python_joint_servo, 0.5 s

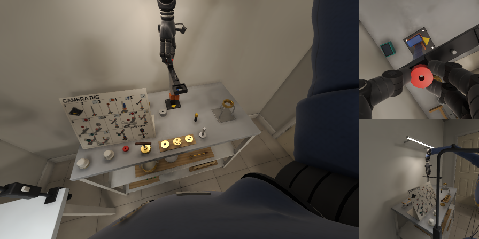R joints 127 24 -118 94 -76 32 7, 806 -116 343, 0 0 -100, -85 52 0, 19, tips 0 -21 175, 15 21 177, -15 21 177. Torso joints 630. Base. Camera 132 -20 659, 60 -13 -78, -22 -98 0
arm.servo_j([2.215, 0.418, -2.068, 1.638, -1.324, 0.561, 0.123])
arm.gripper.move(0.019)
arm.move_thumb(0.000, -0.021, 0.175)
arm.move_index(0.015, 0.021, 0.177)
arm.move_middle(-0.015, 0.021, 0.177)
torso.move(0.630)
base.move(0.000, 0.000, 0.000)

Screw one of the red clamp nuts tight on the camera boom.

arm.servo_j([2.162, 0.444, -1.975, 1.638, -1.410, 0.513, 1.056])
arm.gripper.move(0.005)
arm.move_thumb(0.000, 0.003, 0.165)
arm.move_index(0.015, 0.003, 0.170)
arm.move_middle(-0.015, 0.002, 0.170)
